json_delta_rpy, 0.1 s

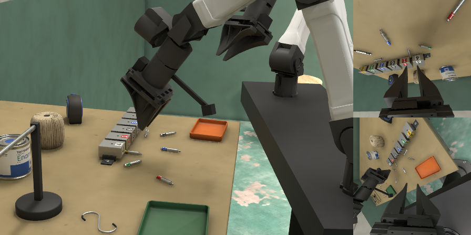R 261 -160 197, 43 38 -82, -71 -41 -57, 24. L 443 50 82, 52 -21 -83, 38 93 0, 24. Camera 419 1121 461, -4 -95 -32, -100 2 4

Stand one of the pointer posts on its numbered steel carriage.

{"right": {"position": {"x": 6.2, "y": 5.1, "z": -2.7}, "rotation": {"roll": 3.0, "pitch": 2.6, "yaw": -4.1}}, "left": {"position": {"x": 2.7, "y": -5.5, "z": -11.8}, "rotation": {"roll": -0.4, "pitch": -0.6, "yaw": 1.5}}}
